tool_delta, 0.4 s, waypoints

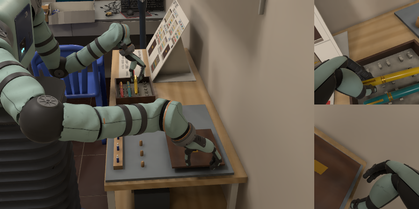R 116 606 766, -1 99 17, 100 2 -5, 49, tips 13 8 105, 20 70 105, 5 71 106. L -89 621 1326, -16 90 -41, -89 -31 -34, 2, tips 12 -29 105, 20 -44 106, 5 -42 104. Base. Camera 661, 0 48 88, 100 0 0

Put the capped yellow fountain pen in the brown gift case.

R500500500500500500501t500500500i500500500m500500500 L500500501503502501498t502494499i498507497m500500500
